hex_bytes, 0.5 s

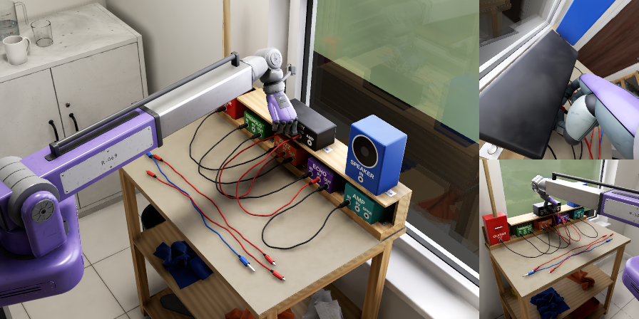R 131 1065 1532, -8 99 13, 50 16 -85, 0, tips 14 36 104, 19 59 104, 7 33 70, -8 28 64, -17 31 57. Base. Camera 2053, 0 61 80, 100 0 0

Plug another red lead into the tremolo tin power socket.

6EC7F071F7FE7F07C9F508227C88047F484281A7F481E8AA7F98218A97F480988C800800800
